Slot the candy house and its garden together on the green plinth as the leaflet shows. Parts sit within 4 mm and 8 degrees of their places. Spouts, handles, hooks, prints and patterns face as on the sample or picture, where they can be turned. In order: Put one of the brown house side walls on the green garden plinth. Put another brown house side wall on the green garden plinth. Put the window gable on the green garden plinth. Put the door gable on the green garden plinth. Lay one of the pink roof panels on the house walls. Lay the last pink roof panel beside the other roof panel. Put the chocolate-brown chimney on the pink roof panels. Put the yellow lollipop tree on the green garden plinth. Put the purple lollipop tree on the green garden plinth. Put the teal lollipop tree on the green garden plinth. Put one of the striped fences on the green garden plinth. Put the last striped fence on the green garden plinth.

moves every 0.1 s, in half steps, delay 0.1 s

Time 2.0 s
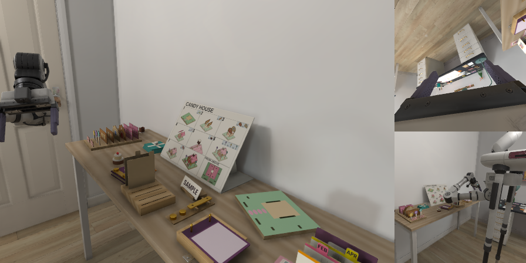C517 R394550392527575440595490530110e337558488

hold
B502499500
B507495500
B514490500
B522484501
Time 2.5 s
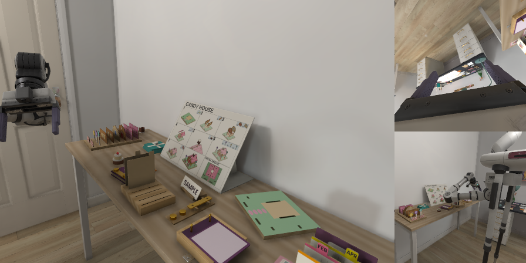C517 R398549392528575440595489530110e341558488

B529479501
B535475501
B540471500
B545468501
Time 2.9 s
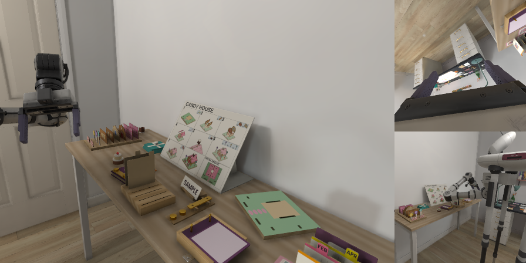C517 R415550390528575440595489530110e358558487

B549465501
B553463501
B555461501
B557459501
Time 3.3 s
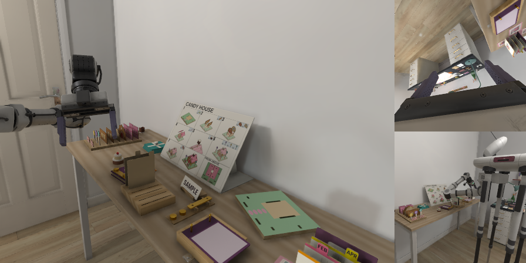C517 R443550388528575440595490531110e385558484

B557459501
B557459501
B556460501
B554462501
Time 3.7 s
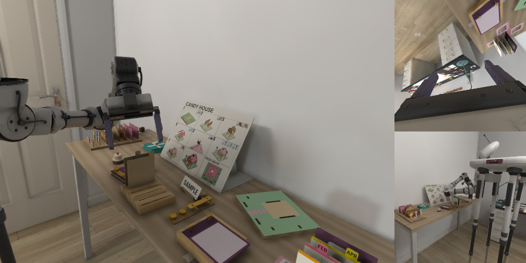C517 R473550386528575440594490531110e415558482

B551464501
B547467501
B542470501
B537473501
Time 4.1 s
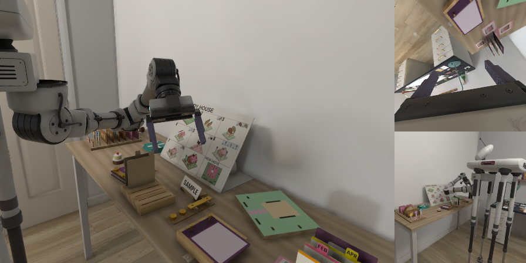C517 R499550384528575440594490531110e440558480

B531477501
B525482501
B518488500
B511493500
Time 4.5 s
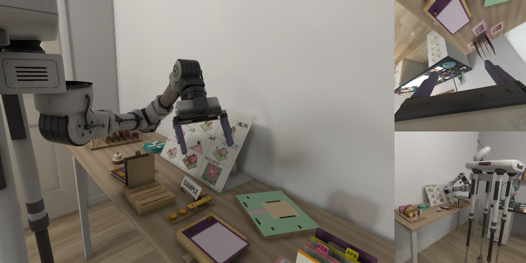C517 R513550383528575440594490531110e454558479

hold
hold
R496500505500500500460
R482502523504500502460
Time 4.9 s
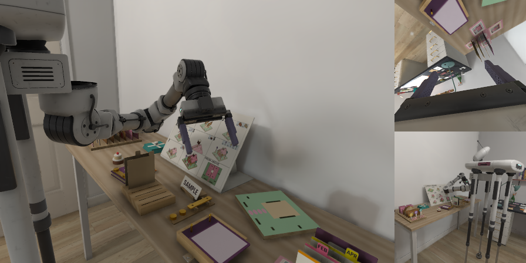C517 R513550384528575440594490531110e455558479

R467506544507498504460
R453508564509496504460
R442510577510496507460
R439512584513496509460
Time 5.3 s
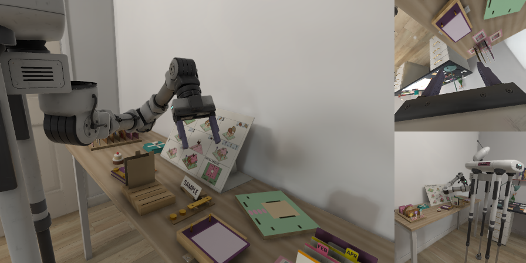C517 R504551396527579445594491533069e442559483

R436516585515496510460
R435516586515496510462
R435516588515496510500e402494505
R435518588517496511500e375462506
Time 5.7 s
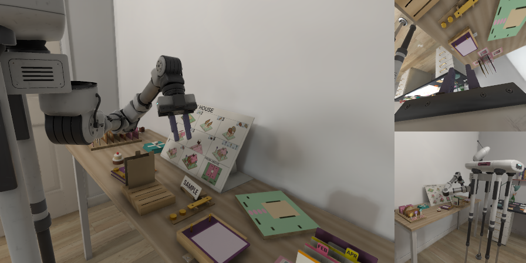C517 R490554415523586455593494535016e422561485

R435518588517496511500e359438498
R435516588517494511500e367444486
R435516588517494511500e375442472
R435518586519496511500e374430463
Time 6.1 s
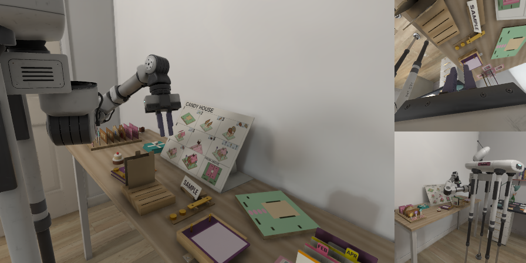C517 R475558434518593467592496539016e393549482

R435520586519496511500e383424452
R436520589517494511500e398434445
R436518589517494511500e417448446
R435518586519494511500e425446443
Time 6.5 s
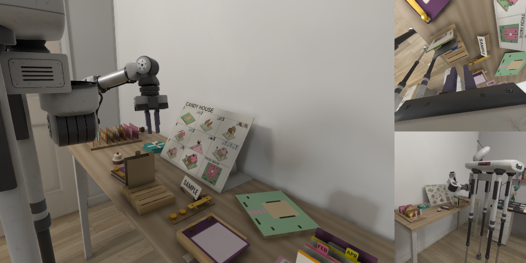C517 R461563452511597479591499542016e370536471

R435520586519494511500e435442442
R437520587519494511500e447448445
R436520589519494511500e458476457
R436520589519494511500e467472459
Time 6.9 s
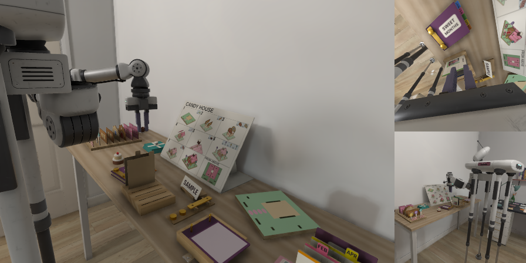C517 R446567471503600493589501546016e358526459

R435520586519494511500e471464459
R435518586519494511500e476476466
R437518587519494511500e482496478
R437522587519494511500e484506483
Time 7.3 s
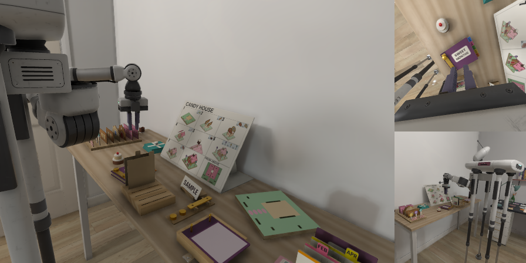C517 R432571490494600506587502550016e353522452

R437522587520494510500e486512487
R437520587518494509500e487542496
R437520587517494511500e490574506
R439522588519494511500e496574509
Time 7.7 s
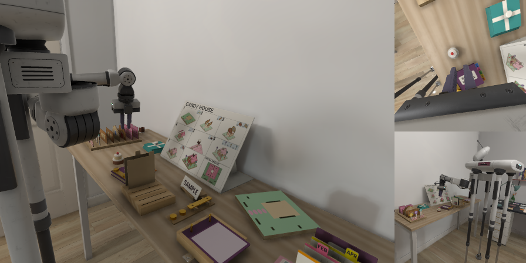C517 R417576508486597518584502553016e350530451

R439522588519494511500e497560505
R440522586520494510500e497542501
R440522586518494509500e498520499
R439522588517496511500e503506504
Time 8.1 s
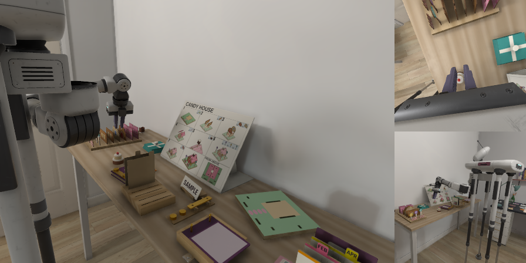C517 R403580527478593529582502557016e349539451

R439522588517496511500e505508507
R440524586518494509500e506512510
R441526585516494508500e507516512
R443526585513496506500
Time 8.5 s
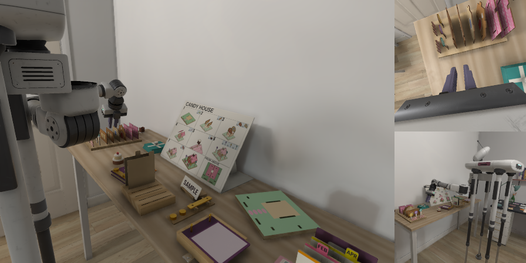C517 R388585545469587538579501561016e351541453

R444530582509498504500
R450528576
R456528567
R466528555
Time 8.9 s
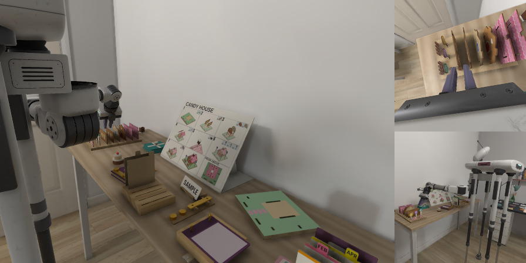C517 R376591561467585541579501562016e354543458

R477528542503500499500
R489526528
R495520515
R499512506
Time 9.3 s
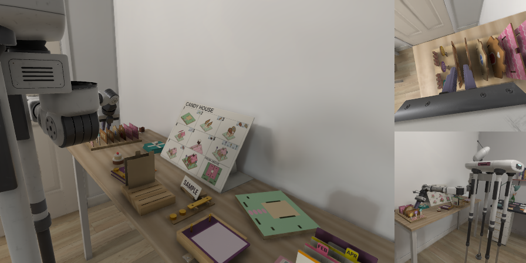C517 R372596568467585542579500562016e357546460

R501504503
hold
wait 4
R502500501
hold
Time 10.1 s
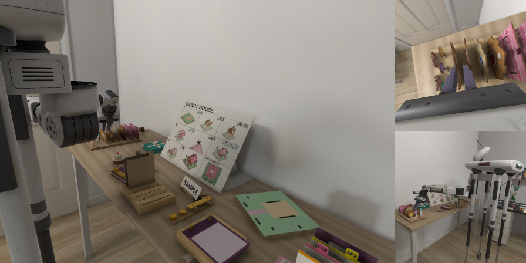C517 R372597568467584542579500562016e357546460

hold
hold
R487514505
R475530510499500502500e504522502
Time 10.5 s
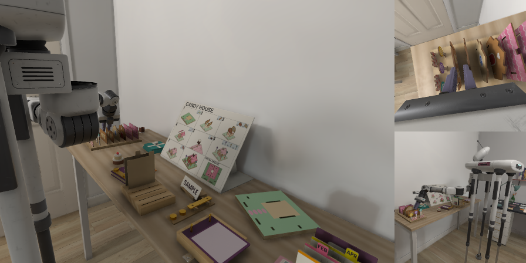C517 R371597568467584542579500561016e357546460

R472540511
R471552513
R477554511
R488552507496500498500
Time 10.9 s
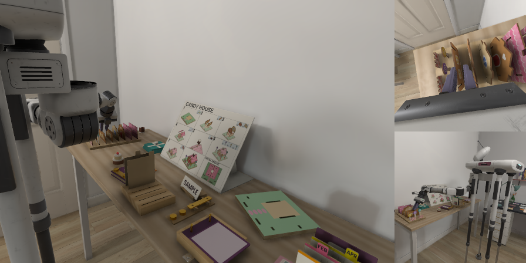C517 R367597570466583543579501561016e358548461

R490552506
hold
R491548505
R496524503498500499500
R501500498500500500500
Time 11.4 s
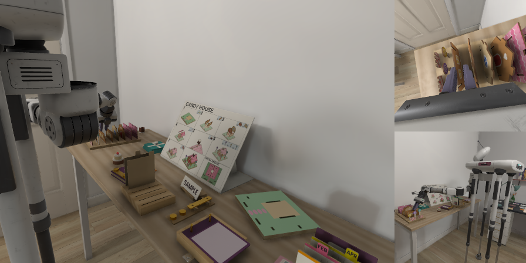C517 R367597569465583543579502561016e358547461

R506486492
R506480487
R506484492
hold
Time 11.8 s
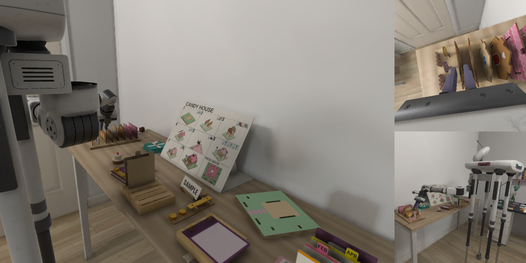C517 R368594568465583543579502561016e356545459

R502500501
hold
hold
R496500500500502496500
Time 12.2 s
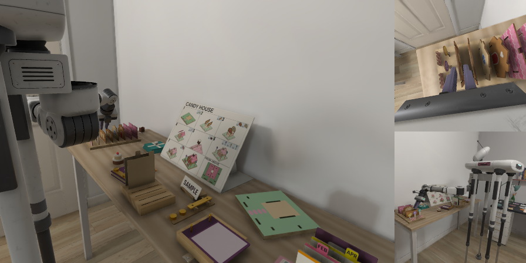C517 R369594568465583543579502561016e356545459

R494500499501504494500
R493502501500502496500
R494508504
R492524512
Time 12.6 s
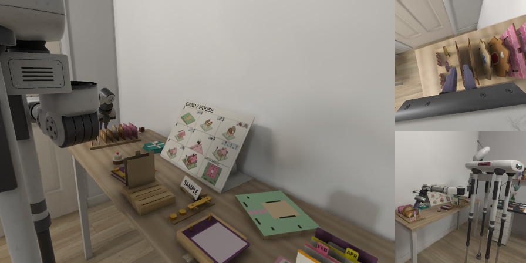C517 R367594568468584543580499560016e355546458

R487538518
R486542520
R489536519
R493520510
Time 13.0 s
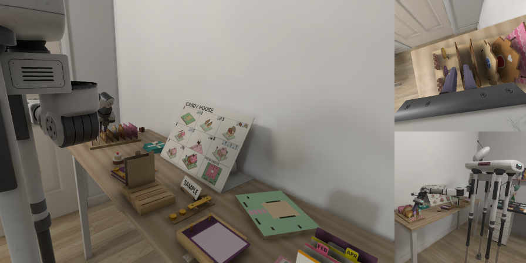C517 R365602572468585543580499560016e358550461

R496508503
hold
hold
R500500500500500500483
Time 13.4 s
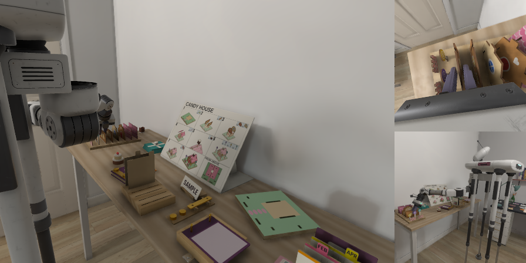C517 R364604572468584543580499560016e358550461

hold
hold
hold
hold
hold
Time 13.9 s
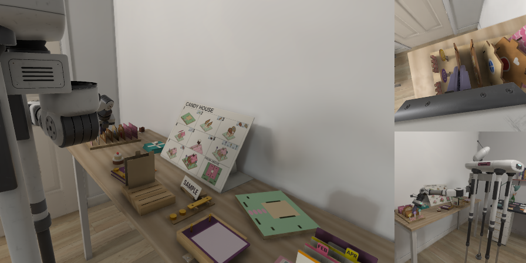C517 R364603572468584543580499560002e358550461

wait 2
R502500501e501512498
Re504530500
Re505538498
R500492500501500498500
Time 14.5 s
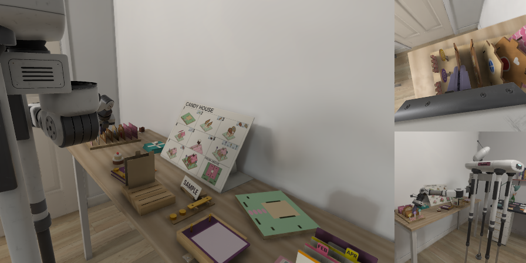C517 R364603572468585543580500560002e359555461

R500472500e498500499
R505446498500504500500e494482495
R519428489500518500500e482470487
R534420476500528500500e472470475
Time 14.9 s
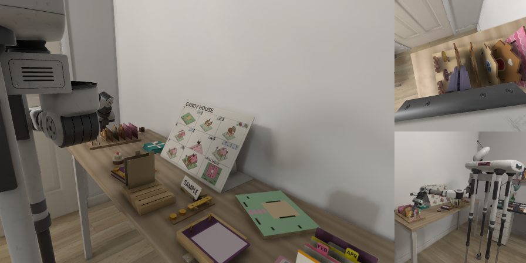C517 R365596572470585544582499558002e357552460

R552426461500532500500
R571438450500534500500
R578448445500534500500
R583458440500532500500e482502478
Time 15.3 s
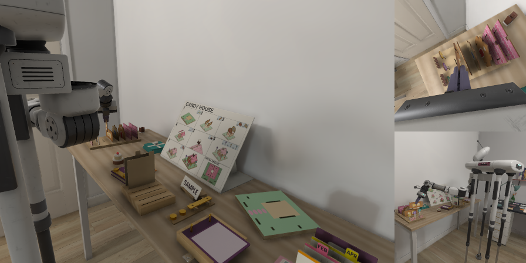C517 R378581563481584550593499536002e351547453

R585464439498532499500e496540489
R586470438498530499500e504556495
R586476438500530500500e507544499
R585478435500528500500e506528501
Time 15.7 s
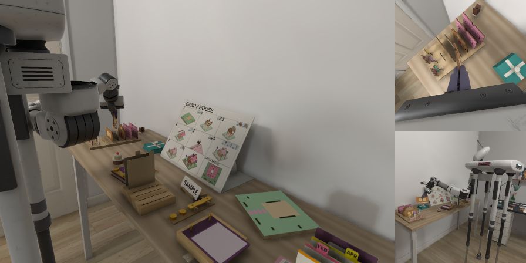C517 R397573550493584553599499514002e351555451

R588480434500528500500
R590482435500528500500
R588484434498528499500
R588486434498526499500e513498515
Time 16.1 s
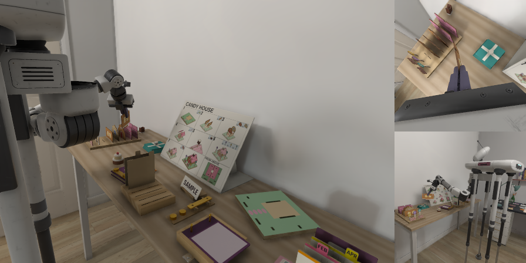C517 R416569536504584554600500493002e351556452

R590488435500526500500e515500519
R591490433500526500500e518498522
R588490434498526499500e523494527
R588490434498526499500e525494530
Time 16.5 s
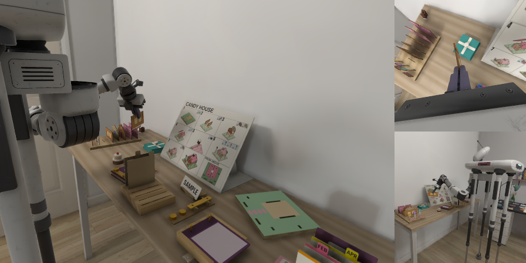C517 R435566522514584552596500474002e355556456

R588492434500526500500e531492533
R589494432500526500500e534490535
R587494431500524500500e541486538
R587496431500524500500e549486542
